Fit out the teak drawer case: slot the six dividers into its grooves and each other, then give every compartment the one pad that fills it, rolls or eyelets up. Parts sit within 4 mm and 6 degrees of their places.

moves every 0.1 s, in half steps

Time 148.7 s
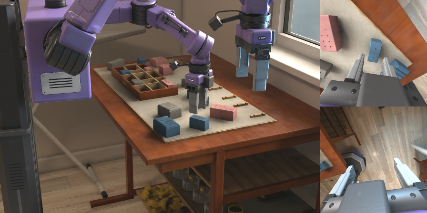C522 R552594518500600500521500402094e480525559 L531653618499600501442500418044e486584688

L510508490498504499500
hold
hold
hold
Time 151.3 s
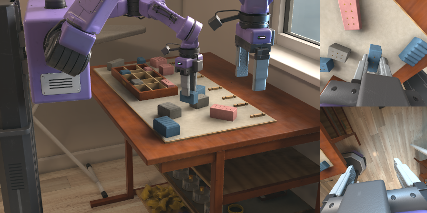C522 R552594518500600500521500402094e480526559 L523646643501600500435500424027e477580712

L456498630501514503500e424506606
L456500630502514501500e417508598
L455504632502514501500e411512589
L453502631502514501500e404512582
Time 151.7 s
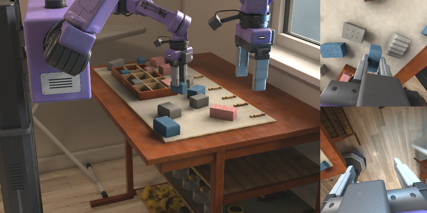C522 R552594518500600500521500402094e480525559 L516646665501600499428500430027e462581730

L455500632502514501500e397512575
L455500632502514501500
L456502630502514501500
L456502630502514501500
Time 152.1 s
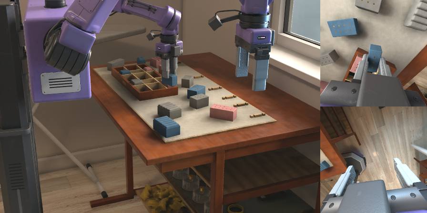C522 R552594518500600500521500402094e480525559 L508646688501600499423500436027e443583743

L456502630502514501500
L455500632502514501500
L455500632502514501500
L456500630502514501500
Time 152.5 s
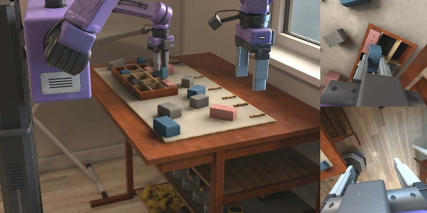C522 R552594518500600500521500402094e480525559 L500646711500600500418500443027e424584748

L456502630502514501500
L456500630502514501500
L456500630500514500500
L457500629500512500500
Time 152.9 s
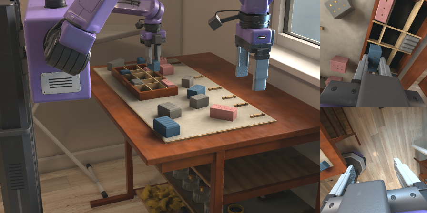C522 R552594518500600500521500402094e480525559 L492646734500600500413500451027e409586749

L456502627500512500500
L457500626502512501500
L459500622503514499500
L467506597
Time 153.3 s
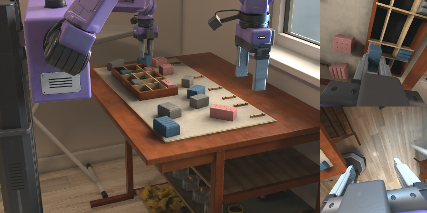C522 R552594518500600500521500402094e480525559 L484646757500600499409500458027e401587748

L476514566503508499500
L487514533
hold
L502500501500500500500
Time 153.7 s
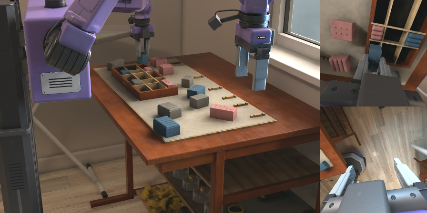C522 R552594518500600500521500402094e480525559 L481648766500600500408500461027e399587747

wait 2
L500500500
hold
L500508500
L500520500
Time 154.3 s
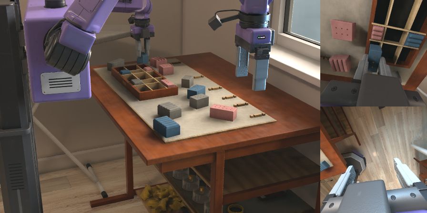C522 R552594518500600500521500402094e480525559 L481648765500600500408500461027e399587747

L500532500
L500538500
L500540500
L500540500
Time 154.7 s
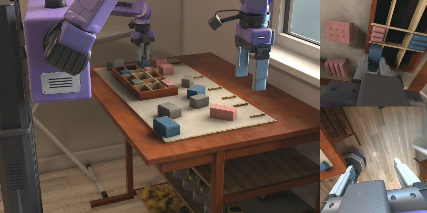C522 R552594518500600500521500402094e480525559 L481654766500600500408500461027e400587747

L498536499
L498526499
L500514500
hold
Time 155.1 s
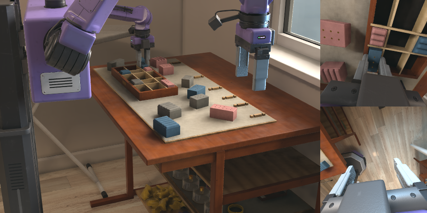C522 R552594518500600500521500402094e480525559 L481660765500600500408500461027e401588748

hold
hold
L500500500500500500510
L500500500500500500509
hold
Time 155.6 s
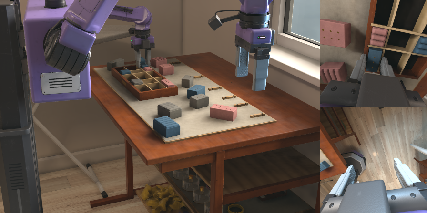C522 R552594518500600500521500402094e480525559 L481660766500600500408500461036e401588748

hold
L500496500
L500480500
L499464509
L496458548500504500500
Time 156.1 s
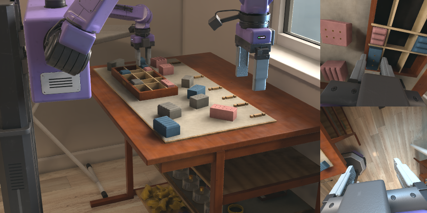C522 R552594518500600500521500402094e480525559 L481657766500600500408500461036e400588748

L489464592500506500500
L487478627500510500500
L485492633500510500508
L488506609500510500500
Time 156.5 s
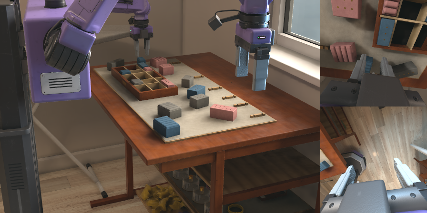C522 R552594518500600500521500402094e480525559 L479652785500600499406500466041e404587748

L492510575
L497510537
hold
L501502503
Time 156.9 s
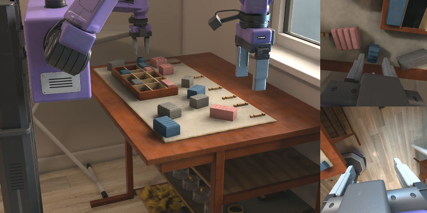C522 R552594518500600500521500402094e480525559 L478654794500600499405500468044e409586749

hold
hold
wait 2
L499520502
L499538502500502500500
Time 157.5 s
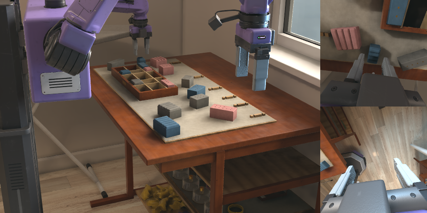C522 R552594518500600500521500402094e480525559 L478656794500600500405500468044e409586749

L499544502
L500532500
L501518498
hold
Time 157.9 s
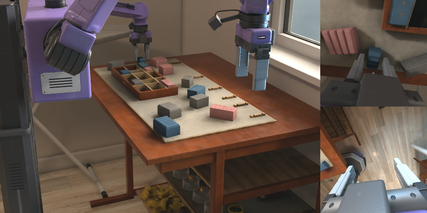C522 R552594518500600500521500402094e480525559 L478661795500600500405500469044e410587749

hold
L500498500500500500476
hold
hold
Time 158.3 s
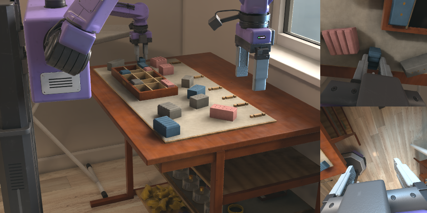C522 R552594518500600500521500402094e480525559 L478661795500600500405500469028e410587749

hold
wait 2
L499476497500500500490
L501452491
L512430462500498500500
